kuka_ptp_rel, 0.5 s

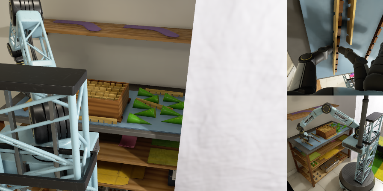R joints -32 52 4 77 -15 60 136, 721 395 43, -2 -21 -98, -6 -98 21, 15, tips 0 -20 176, 30 124 157, 0 18 178, -30 124 157. Torso joints 457. Base. Camera -720 -345 781, 90 7 -43, 9 -99 4

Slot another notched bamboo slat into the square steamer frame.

PTP_REL {A1 0.00, A2 0.06, A3 0.00, A4 -0.06, A5 0.00, A6 0.01, A7 -0.01}
GRIP(0.0)
SET_thumb({thumb_x 0.0, thumb_y 7.9, thumb_z 0.0})
SET_middle({middle_x 0.0, middle_y -8.4, middle_z 0.1})
